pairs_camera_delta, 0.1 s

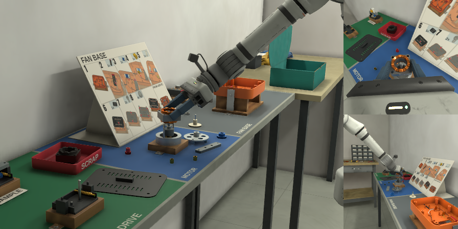R -3 -6 1512, -78 62 -10, -33 -26 91, 54. Camera 498, 2 -96 -26

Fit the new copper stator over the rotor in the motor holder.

position x=-1 y=+6 z=+2 rotation rx=-0.4 ry=-0.3 rz=+0.1 grip=-10
